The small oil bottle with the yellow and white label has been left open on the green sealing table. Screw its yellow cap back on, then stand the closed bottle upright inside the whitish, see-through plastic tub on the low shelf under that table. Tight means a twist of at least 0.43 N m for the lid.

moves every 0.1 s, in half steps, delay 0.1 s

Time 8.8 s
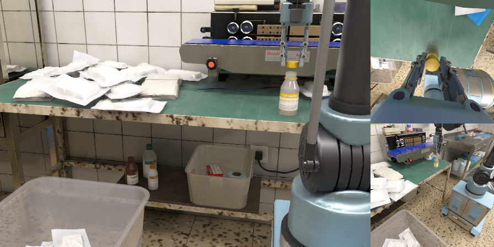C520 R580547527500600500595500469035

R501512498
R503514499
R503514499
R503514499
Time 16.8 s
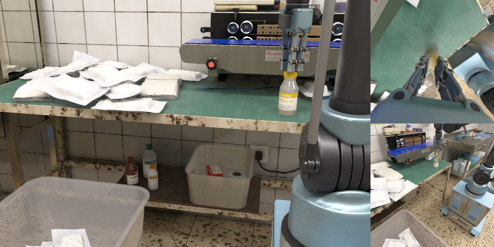C520 R579550526500600500531500405020

R501500503500500500500
hold
R502504501
hold
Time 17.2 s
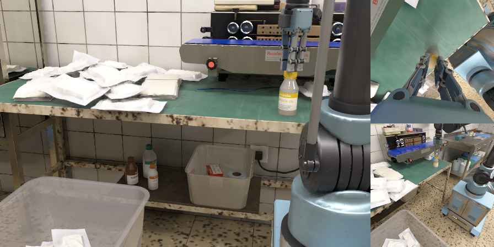C520 R579550527500600500531500405020

hold
R503496499502500496540
R503492499505496494540
R501490498511490485540
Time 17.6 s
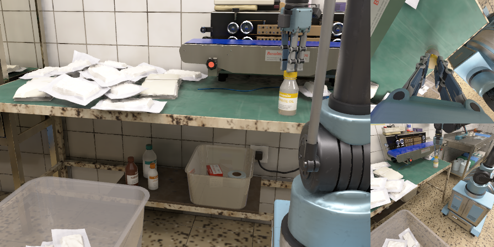C520 R579550527502600502532501405031

R502492496517482477534
R503496495525474465500
R506502496533468458500
R505504498536466455500
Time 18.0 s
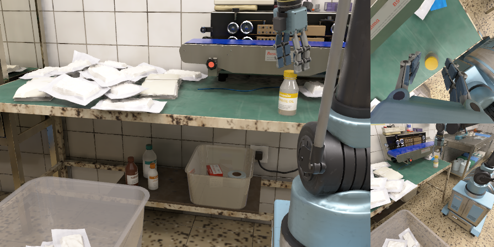C520 R579549526524595522550507414065

R505504498537464453500
R504506500537464453500
R504506500536466455500
R502504501532470460500
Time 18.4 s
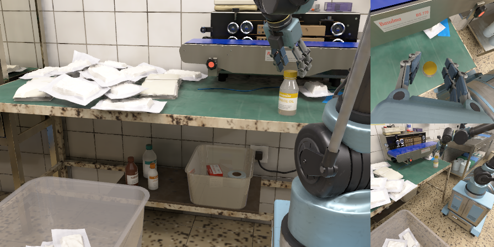C520 R580551526543573553573506432065

R503502499527474466500
R502500501520480476500
R503500499512488483500
R503498499506494492500
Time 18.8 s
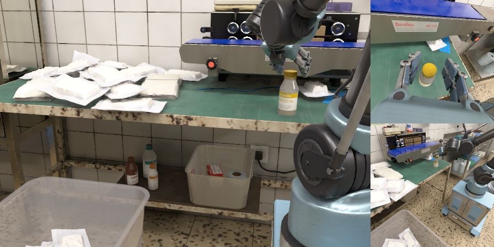C520 R579551526547554570583500444065

R502498501
hold
hold
hold
hold
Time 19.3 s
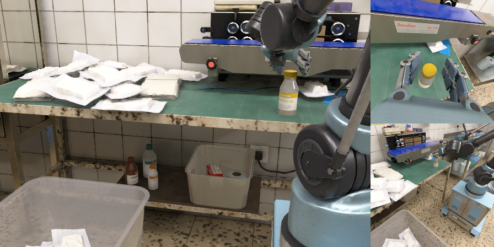C520 R579551526547553571584500445065

R504500500
hold
hold
R504498500
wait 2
R499498502
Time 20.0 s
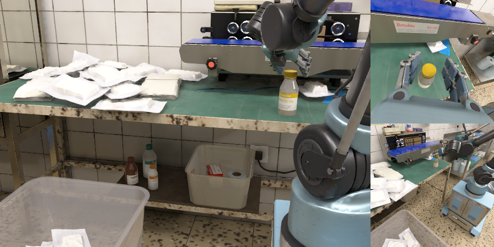C520 R580551526547553571584500445065

R497496503
R498496504
hold
hold
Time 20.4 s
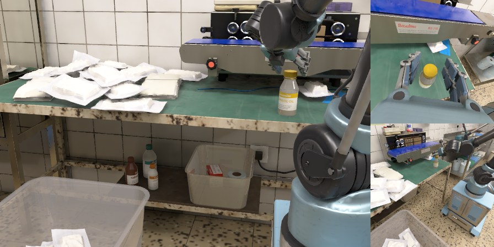C520 R579551527547553571584500445065

hold
R503498499500500500460
R503498499500500500460
R503498499500500500460
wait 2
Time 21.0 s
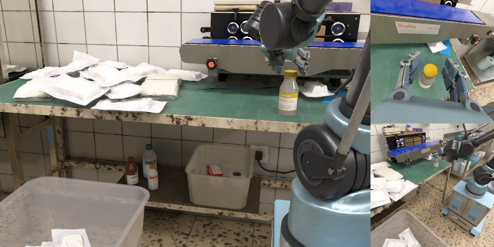C520 R579551527547553571583500445062

R504500502500500500460
R504500502500500500490
R504500500499500502490
R504500500500500500490
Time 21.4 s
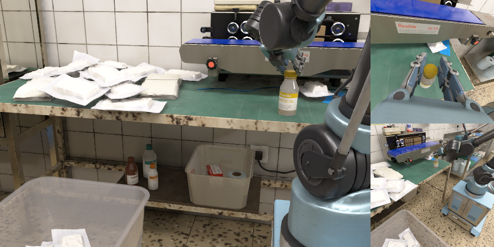C520 R579551527547553571583499445036

hold
hold
hold
hold
